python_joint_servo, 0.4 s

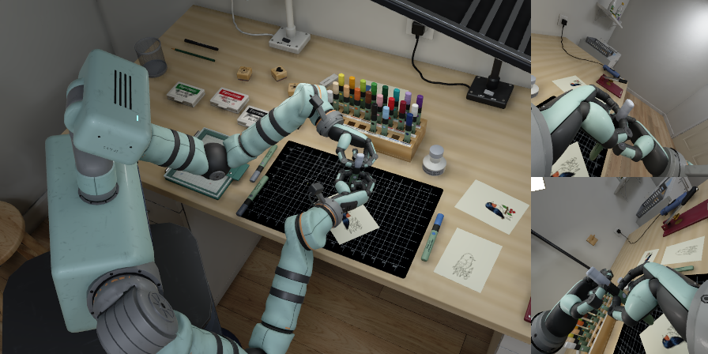R joints 38 10 -30 107 13 -51 138, 570 62 202, 37 93 0, 90 -36 -26, 4, tips 14 27 90, 16 49 91, 5 38 53. L joints 47 13 4 93 98 -92 73, 569 45 227, -29 -93 -23, -95 26 18, 4, tips 15 -27 90, 15 -50 91, 5 -38 52. Torso joints 187. Camera 239 -739 1195, 11 65 -75, 96 -27 -10
right.servo_j([0.670, 0.179, -0.530, 1.870, 0.225, -0.897, 2.412])
right.gripper.move(0.004)
right.move_thumb(0.014, 0.027, 0.090)
right.move_index(0.016, 0.049, 0.091)
right.move_middle(0.005, 0.038, 0.053)
left.servo_j([0.816, 0.234, 0.070, 1.625, 1.714, -1.600, 1.281])
left.gripper.move(0.004)
left.move_thumb(0.015, -0.027, 0.090)
left.move_index(0.015, -0.050, 0.091)
left.move_middle(0.005, -0.038, 0.052)
torso.move(0.187)

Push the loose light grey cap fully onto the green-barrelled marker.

right.servo_j([0.671, 0.179, -0.529, 1.871, 0.228, -0.901, 2.412])
right.gripper.move(0.000)
right.move_thumb(0.018, 0.043, 0.082)
right.move_index(0.019, 0.035, 0.082)
left.servo_j([0.810, 0.232, 0.070, 1.624, 1.714, -1.598, 1.275])
left.gripper.move(0.000)
left.move_thumb(0.016, -0.043, 0.082)
left.move_index(0.018, -0.036, 0.083)
